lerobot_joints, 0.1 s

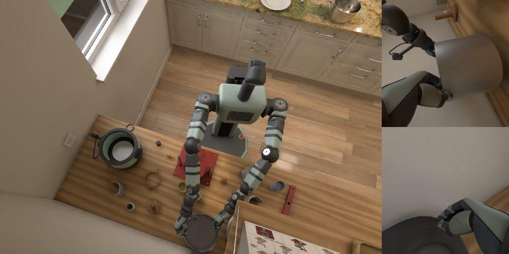R joints 103 12 27 43 21 6 51, 812 -270 144, 73 40 -56, 43 -90 -8, 0, tips 13 34 104, 19 43 104, 5 43 104, -8 34 49. L joints 96 -7 48 41 0 5 -106, 762 -85 145, 82 5 -57, -23 94 -24, 0, tips 13 -39 103, 20 -46 106, 5 -48 105, -8 -35 49. Torso joints 745. Base. Camera 731 -239 1527, -38 -4 -93, -9 100 0
{"right_j1.pos": 102.8, "right_j2.pos": 12.3, "right_j3.pos": 27.5, "right_j4.pos": 43.3, "right_j5.pos": 21.3, "right_j6.pos": 5.8, "right_j7.pos": 51.5, "right_grip.pos": 0, "right_thumb_x.pos": 13.3, "right_thumb_y.pos": 33.7, "right_thumb_z.pos": 103.8, "right_index_x.pos": 19.3, "right_index_y.pos": 42.6, "right_index_z.pos": 104.2, "right_middle_x.pos": 4.9, "right_middle_y.pos": 42.9, "right_middle_z.pos": 104.2, "right_ring_x.pos": -8.4, "right_ring_y.pos": 33.7, "right_ring_z.pos": 49.2, "left_j1.pos": 96.0, "left_j2.pos": -6.8, "left_j3.pos": 47.9, "left_j4.pos": 41.0, "left_j5.pos": 0.0, "left_j6.pos": 5.4, "left_j7.pos": -106.0, "left_grip.pos": 0, "left_thumb_x.pos": 12.5, "left_thumb_y.pos": -38.7, "left_thumb_z.pos": 102.5, "left_index_x.pos": 20.2, "left_index_y.pos": -45.6, "left_index_z.pos": 105.6, "left_middle_x.pos": 5.1, "left_middle_y.pos": -48.3, "left_middle_z.pos": 104.5, "left_ring_x.pos": -8.5, "left_ring_y.pos": -34.6, "left_ring_z.pos": 48.8, "t1.pos": 744.6, "forward.pos": 0.0, "left.pos": 0.0, "turn_left.pos": 0.0}

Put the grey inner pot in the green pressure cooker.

{"right_j1.pos": 111.4, "right_j2.pos": 17.4, "right_j3.pos": 27.1, "right_j4.pos": 55.2, "right_j5.pos": 21.6, "right_j6.pos": 8.3, "right_j7.pos": 50.8, "right_grip.pos": 0, "right_thumb_x.pos": 23.6, "right_thumb_y.pos": 80.8, "right_thumb_z.pos": 60.2, "right_index_x.pos": 12.9, "right_index_y.pos": 18.1, "right_index_z.pos": 87.2, "right_middle_x.pos": 2.8, "right_middle_y.pos": 19.1, "right_middle_z.pos": 85.0, "right_ring_x.pos": -8.4, "right_ring_y.pos": 34.7, "right_ring_z.pos": 47.5, "left_j1.pos": 101.9, "left_j2.pos": -5.4, "left_j3.pos": 50.6, "left_j4.pos": 49.6, "left_j5.pos": 4.5, "left_j6.pos": 9.3, "left_j7.pos": -104.7, "left_grip.pos": 0, "left_thumb_x.pos": 23.0, "left_thumb_y.pos": -80.7, "left_thumb_z.pos": 61.7, "left_index_x.pos": 11.9, "left_index_y.pos": -15.8, "left_index_z.pos": 86.2, "left_middle_x.pos": 3.4, "left_middle_y.pos": -22.5, "left_middle_z.pos": 85.8, "left_ring_x.pos": -8.5, "left_ring_y.pos": -35.5, "left_ring_z.pos": 47.1, "t1.pos": 743.3, "forward.pos": 0.0, "left.pos": 0.1, "turn_left.pos": 0.0}
